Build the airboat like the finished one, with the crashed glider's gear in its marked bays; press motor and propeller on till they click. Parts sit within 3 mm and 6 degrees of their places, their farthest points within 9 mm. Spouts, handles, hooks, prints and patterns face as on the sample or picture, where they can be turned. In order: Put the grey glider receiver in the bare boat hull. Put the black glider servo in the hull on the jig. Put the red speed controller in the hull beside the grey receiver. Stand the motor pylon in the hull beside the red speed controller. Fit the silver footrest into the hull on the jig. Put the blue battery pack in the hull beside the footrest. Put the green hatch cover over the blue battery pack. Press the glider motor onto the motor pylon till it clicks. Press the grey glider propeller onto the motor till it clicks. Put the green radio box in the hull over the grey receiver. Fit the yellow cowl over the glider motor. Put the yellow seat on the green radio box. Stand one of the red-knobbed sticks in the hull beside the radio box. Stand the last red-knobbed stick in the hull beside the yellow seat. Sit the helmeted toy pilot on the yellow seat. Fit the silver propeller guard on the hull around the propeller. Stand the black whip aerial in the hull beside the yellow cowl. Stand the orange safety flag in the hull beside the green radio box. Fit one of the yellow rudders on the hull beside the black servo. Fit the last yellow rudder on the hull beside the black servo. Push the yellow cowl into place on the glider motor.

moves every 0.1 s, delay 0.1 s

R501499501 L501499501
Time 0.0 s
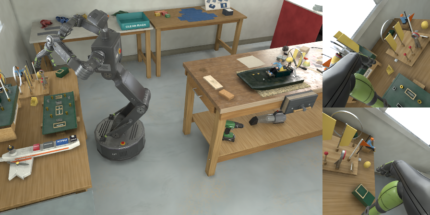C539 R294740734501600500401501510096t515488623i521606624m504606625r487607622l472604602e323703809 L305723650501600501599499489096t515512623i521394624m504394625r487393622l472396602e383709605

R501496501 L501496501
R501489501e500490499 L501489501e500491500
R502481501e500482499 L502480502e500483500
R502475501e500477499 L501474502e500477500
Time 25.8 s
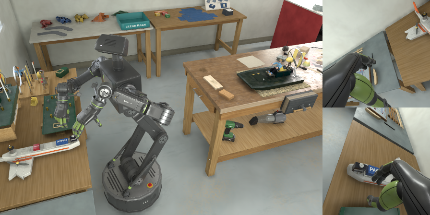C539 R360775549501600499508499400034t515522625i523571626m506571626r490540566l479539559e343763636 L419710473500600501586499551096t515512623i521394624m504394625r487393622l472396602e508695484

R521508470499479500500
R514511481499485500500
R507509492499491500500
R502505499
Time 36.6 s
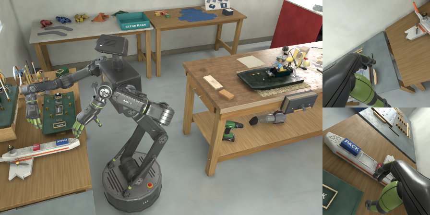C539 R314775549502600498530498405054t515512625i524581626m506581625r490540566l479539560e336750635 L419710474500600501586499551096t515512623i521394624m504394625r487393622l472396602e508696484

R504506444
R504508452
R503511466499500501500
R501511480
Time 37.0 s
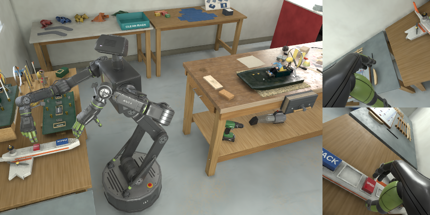C539 R317779522502600499531499405054t515512625i524581626m506581625r490540566l479539560e340744608 L419710473500600501586499551096t515512623i521394624m504394625r487393622l472396602e508696484

R500507493
hold
hold
hold
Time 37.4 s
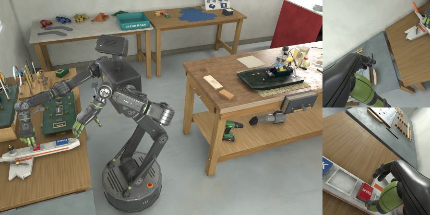C539 R317781518501600499531498405054t515512625i524581626m506581625r490540566l479539560e341744606 L419710474500600501586499551096t515512623i521394624m504394625r487393622l472396602e508695484

R501506501
R501513501
R502516502500500501500
R501515502t500505500i500495500m500495500
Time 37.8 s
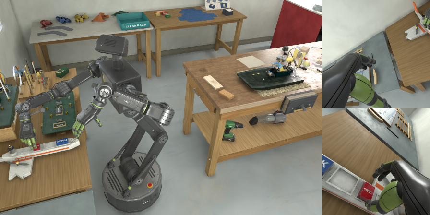C539 R317784518501600498531498405054t515512625i524581626m506581625r490540566l479539560e342745606 L419710474500600501586499551096t515512623i521394624m504394625r487393622l472396602e508695484

R501513502
R501510501t500505500i500494500m500495500
Rt500504500i500494500m500495500
Rt500504500i500493500m500495500
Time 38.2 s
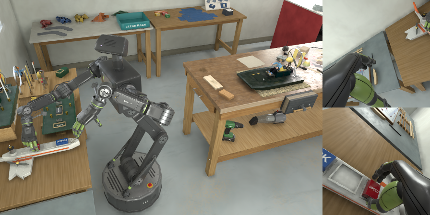C539 R317790518501600498531498405044t515517625i524576626m506576625r490540566l479539560e343748606 L419710474500600501586499551096t515512623i521394624m504394625r487393622l472396602e508695484

Rt500505500i500493500m500495500
Rt500500499i500493500m500495500
R500499502t500502499i499497499m500499500
Rt501511498i499495498m500497499r500500499l500500499
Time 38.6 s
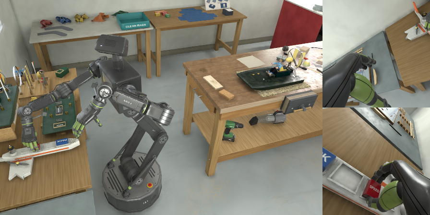C539 R317791518500600498531498405037t515518625i524570626m506571626r490540566l479539560e343748606 L419710474500600501586499551096t515512623i521394624m504394625r487393622l472396602e508695484

Rt502520497i499493498m500495498r500500497l501500497
Rt502524495i499490497m500492497
R501497502500501500500t502522495i499489497r500500497l501501497
R501491503500503500500i498487497m499490497r500500497l501500497
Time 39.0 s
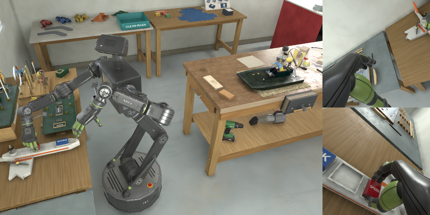C539 R317791518500600498531498405035t515520624i524570626m507571625r490540563l479539557e343748606 L419710474500600501586499551096t515512623i521394624m504394625r487393622l472396602e508695484

R501483505500506500500i498488497r500500497l500500498
R500478512500514500500r500500497l500500498e491501522
R501477521499521500500
R502479528499525500500m500491497r500501497l500501498
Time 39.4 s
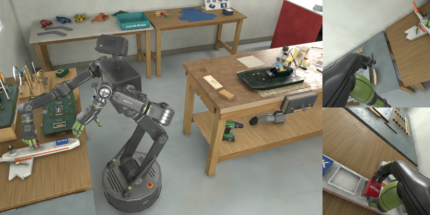C539 R317785520500600499520499402034t515520624i524570625m506570625r491540560l479540554e341748611 L419710473500600501586499551096t515512623i521394624m504394625r487393622l472396602e508695484

R503482530500527499500
R503484526500523499500
R502487519500516500500r499501499l500501498
R501492510500509500500
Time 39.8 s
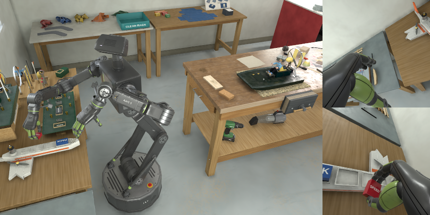C539 R318777533500600498482498402034t515520624i524570625m506570625r491541557l479541552e338752628 L419710474500600501586499551096t515512623i521394624m504394625r487393622l472396602e508696484

hold
Rr500502499
hold
B500499500
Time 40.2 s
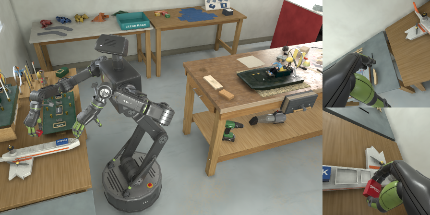C539 R318776534500600498477498403034t515520624i524570625m506570625r490542556l478541551e338752629 L419710473500600501586499551096t515512623i521394624m504394625r487393622l472396602e508696484

B496494500
B490483500
B483470499
B477460499
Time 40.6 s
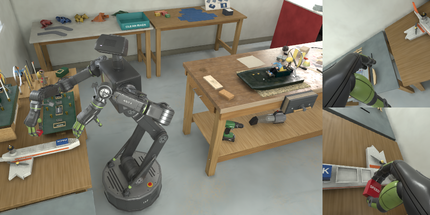C539 R318776536500600499477499403034t515520624i524570625m506570625r490543556l478541551e337752633 L419710475500600502586499551096t515512623i521394624m504394625r487393622l472396602e508695487

B472452499
B469447499
R501499500 B468446499
B470448499
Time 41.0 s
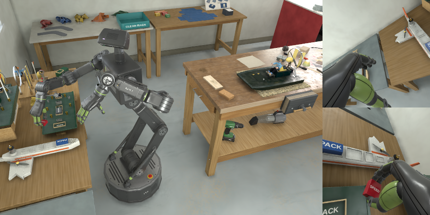C539 R317776561500600498477498403034t515520624i524570625m506570625r490543556l478541551e337752656 L418709501500600501586499550096t515512623i521394624m504394625r487393622l472396602e508695510

B473454499
B477462499
B483472499
B491483500
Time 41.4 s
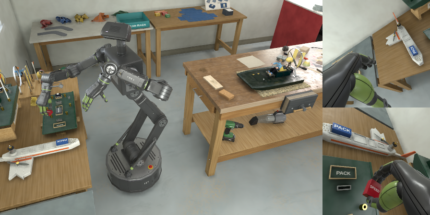C539 R317776585500600498476498403034t515520624i524570625m506570625r490543556l478541551e338752679 L418709524500600501586499550096t515512623i521394624m504394625r487393622l472396602e507696533

hold
hold
hold
hold
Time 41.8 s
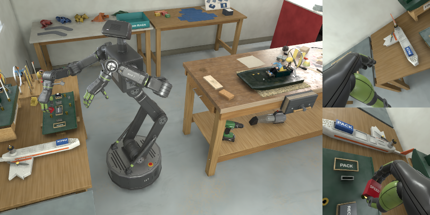C539 R317776589500600498476498403034t515520624i524570625m506570625r490543556l478541551e337752684 L418709528500600501586499550096t515512623i521394624m504394625r487393622l472396602e507696538

hold
hold
hold
hold
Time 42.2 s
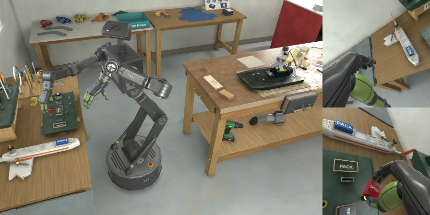C539 R317776589500600498476498403034t515520624i524570625m506570625r490543556l478541551e337752684 L418709528500600501586499550096t515512623i521394624m504394625r487393622l472396602e507695538

hold
hold
R497501507500505500500t501521495
R494500515500511500500
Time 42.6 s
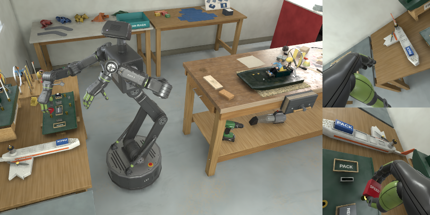C539 R317776589500600498476498403034t515520624i524570625m506570625r490543556l478541551e337752684 L418710528500600501586499550096t515512623i521394624m504394625r487393622l472396602e507696538

R496492522500518500500
R500482527500524500500
R505482533500528500500
R508489538500531500500
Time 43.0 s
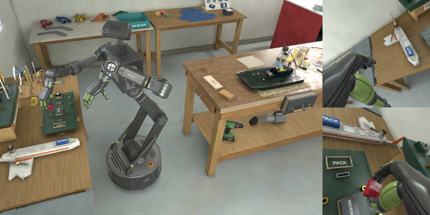C539 R316773597500600498453499412034t515520624i523570625m506570625r490543556l478541551e337753690 L418710528500600501586499550096t515512623i521394624m504394625r487393622l472396602e507696538

R508503539500532500500
R507516537501532499500
R505528530501529499500
R503533521501525500500
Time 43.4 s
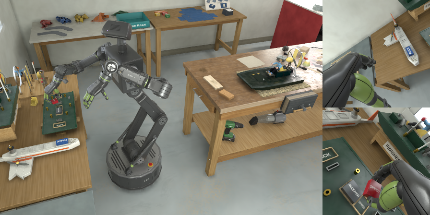C539 R319774612500600498419499442034t515520624i523570625m506570625r490543556l478541551e339757698 L418710528500600501586499550096t515512623i521394624m504394625r487393622l472396602e507696538

R502530512501518500500
R502522506500512500500
R501511503
hold
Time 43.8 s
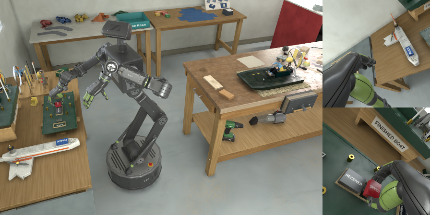C539 R319787618500600499405500468034t515520624i523570625m506570625r490543556l478541551e345765700 L418710528500600501586499550096t515512623i521394624m504394625r487393622l472396602e507696538

hold
R500499501501500500500
R500501501501501500500
R500502501501501500500
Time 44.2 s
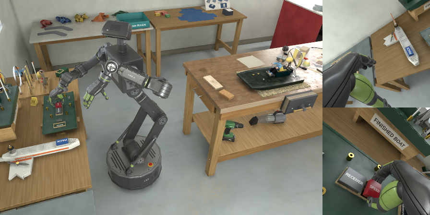C539 R319787618500600500405500468034t515520624i523570625m506570625r490543556l478541551e344765699 L418710528500600501586499550096t515512623i521394624m504394625r487393622l472396602e507696538

R500502501502501500500
R500502501502501501500
R500503501501501501500
R500504501
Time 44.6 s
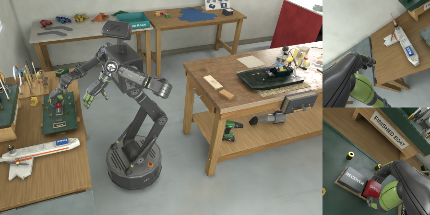C539 R319788618499600502405500470034t515520624i523570625m506570625r490543556l478541551e344765698 L418710528500600501586499550096t515512623i521394624m504394625r487393622l472396602e507696538

R500505501
R501505501
R501505501i500489498m499490496
R500505501
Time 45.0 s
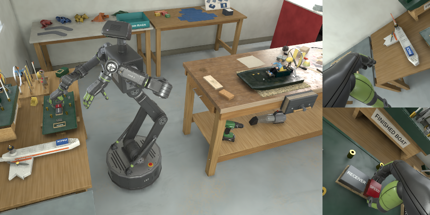C539 R319791618499600502404500470034t514520624i524569625m506570625r490543556l478541551e345766698 L418710528500600501586499550096t515512623i521394624m504394625r487393622l472396602e507696538

R500499501
hold
hold
hold
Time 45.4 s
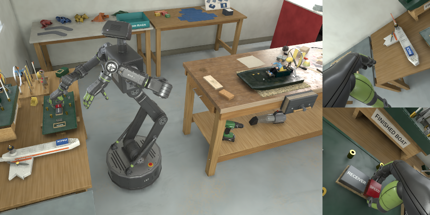C539 R319791618499600502404500470034t514520624i525569626m506570625r490543556l478541551e345766698 L418710528500600501586499550096t515512623i521394624m504394625r487393622l472396602e507695538

R501499502
hold
Rt503521495m500491497
Rt501510498i499495499m500496499
Rt500499500i500501500m500501500
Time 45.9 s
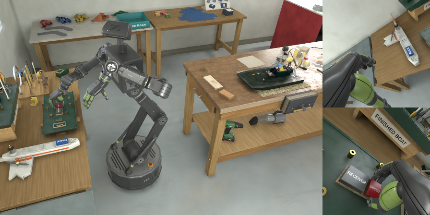C539 R319791618499600502404500470034t514520624i525569626m506570625r490543556l478541551e345766698 L418710528500600501586499550096t515512623i521394624m504394625r487393622l472396602e507696538

Rt500498500i500502500m500502500
Rt500496500i500504500m500504500
Rt500493500i500511500m500508500r500498502l500499501
Rt500495500i499509500r500499504l500499503
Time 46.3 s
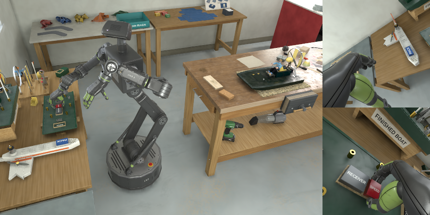C539 R319791618499600502405500470040t514517624i525572626m506572625r490543556l478541551e345766698 L418710528500600501586499550096t515512623i521394624m504394625r487393622l472396602e507696538

Rt501499500i499505499r500497504l501498506
Rr500499506
Rr500500504l500500503
Rt500501500r500500504l500500503
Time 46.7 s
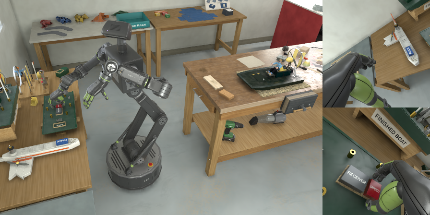C539 R319791618499600502405500470051t515514624i524580625m506579625r490540562l479539556e345766698 L418710528500600501586499550096t515512623i521394624m504394625r487393622l472396602e507696538

Rl500500502
R500498501r500500502
R500492501l500500501
R501484501r500500501
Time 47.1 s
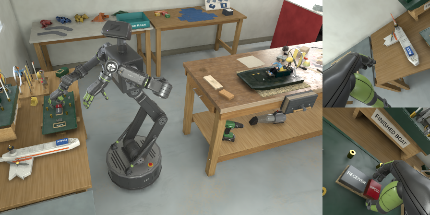C539 R319790618499600502405500470050t515514624i524580625m506579625r490540565l478539559e345766698 L418710528500600501586499550096t515512623i521394624m504394625r487393622l472396602e507696538

R496476508
R488471520
R479472533
R473477543499500499500
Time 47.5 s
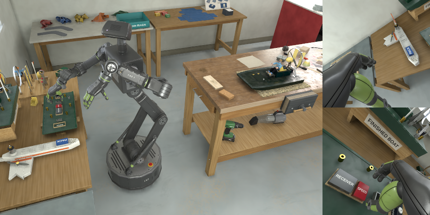C539 R314779625499600502405500470050t515514624i524580625m506579625r490540566l478539559e342761703 L418710528500600501586499550096t515512623i521394624m504394625r487393622l472396602e507696538

R470482548
R469485550e501482545
R469487549499500500500
R469489549
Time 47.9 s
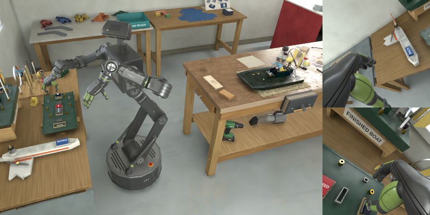C539 R302773643500600501405500470050t515514624i524580625m506579625r490540566l478539559e342756717 L418710528500600501586499550096t515512623i521394624m504394625r487393622l472396602e507696538

R469490549
R468489550499499500500
R470489548
R472488545
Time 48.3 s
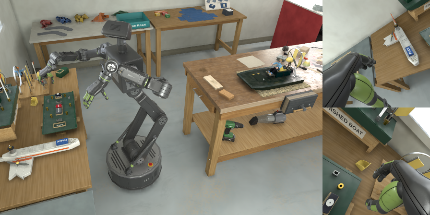C539 R289769663500600499405500469050t515514624i524580625m506579625r490540566l478539559e346748733 L418710528500600501586499550096t515512623i521394624m504394625r487393622l472396602e507696537

R477489538
R483491529
R490494517
R496497507
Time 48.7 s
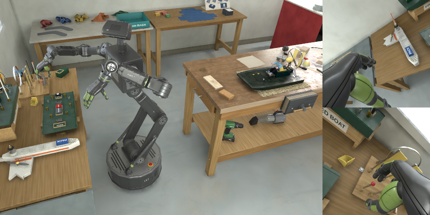C539 R279765678500600499405500469050t515514624i524580625m506579625r490540566l478539559e349742741 L418710528500600501586499550096t515512623i521394624m504394625r487393622l472396602e507696537

hold
hold
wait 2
R502499500
R502500499
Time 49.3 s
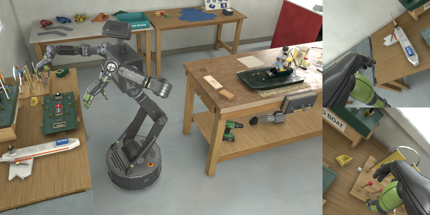C539 R279765678500600499405500469050t515514624i524580625m506579625r490540566l478539559e349742742 L418710528500600501586499550096t515512623i521394624m504394625r487393622l472396602e507696538

hold
R501499500
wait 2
Rt500499500i500501501m500499500
Rt500493501i498508502m499487495
Rt500484501i495518501m499474480
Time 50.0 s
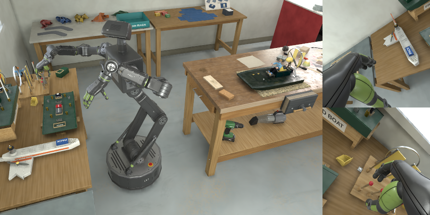C539 R279765678500600499405500469051t515514624i524581626m506579625r490540566l478539559e349742742 L418710528500600501586499550096t515512623i521394624m504394625r487393622l472396602e507696538

Rt500478499i494522498m500469462
Rt500481498i493516497m501479459
Rm501491472
Ri498502499
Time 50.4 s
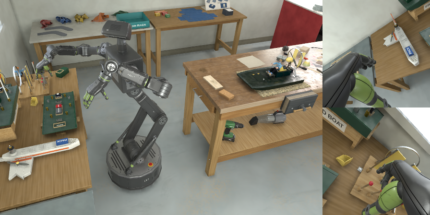C539 R279765678500600499405500469069t515491624i516605624m506545582r490540566l478539559e349742742 L418710528500600501586499550096t515512623i521394624m504394625r487393622l472396602e507696538

Rm500499496
Rm500500498
hold
hold
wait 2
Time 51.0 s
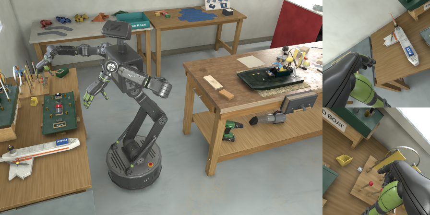C539 R279765678500600499405500469070t515488623i515603625m506544574r490540566l478539559e349742742 L418710528500600501586499550096t515512623i521394624m504394625r487393622l472396602e507696538

R498499504t500508502i500496501
R496498509t500517502i500488501
R493497514t500515501
R490496517499500500500t500510500i500493499
R487493521t500508499i500493499
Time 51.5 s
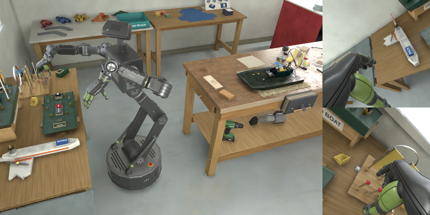C539 R277765681500600499405500470050t515502625i515591626m506544574r490540566l478539559e349741743 L418710528500600501586499550096t515512623i521394624m504394625r487393622l472396602e507696538

R486491524t500501500i500501500l501500500
R484490527t500507500i500494500m500500499r500500499l501500499
R483490528t500504500i500496500m500500501r499500500l501500500
R483492527t500503500i500497500m500500501
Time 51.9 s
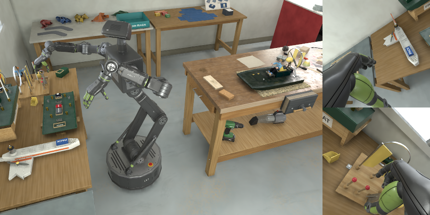C539 R270762691500600498405500469043t515508625i515588626m506544574r490540566l479539559e350738745 L418710528500600501586499550096t515512623i521394624m504394625r487393622l472396602e507696538

R485495525i500499500r500500501l500500501
R488500521499499500500t500507499i500492499m500500498r500500499l500500499
R490503516t500501500i500497500m500500499r501500500l500500501
R494506510t500507500i500494500r500500499l500500499
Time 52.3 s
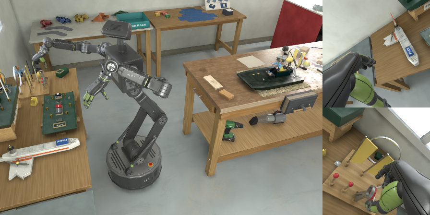C539 R263761702500600497405500469032t515514624i515579625m506544574r490540565l479539559e349737745 L418710528500600501586499550096t515512623i521394624m504394625r487393622l472396602e507696538

R498507505t500498500i500502500m500500501r500500501l500500501
Ri500502500
R501501501t500496500
R501499500
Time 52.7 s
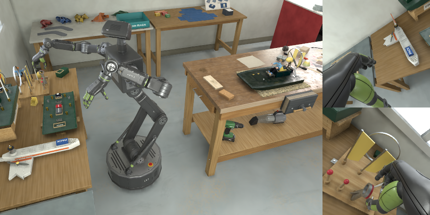C539 R261763704500600497405499469032t515514624i515580625m506544574r490540566l478539560e350737745 L418710528500600501586499550096t515512623i521394624m504394625r487393622l472396602e507696538

hold
hold
hold
R501505499
R500510498501501501500
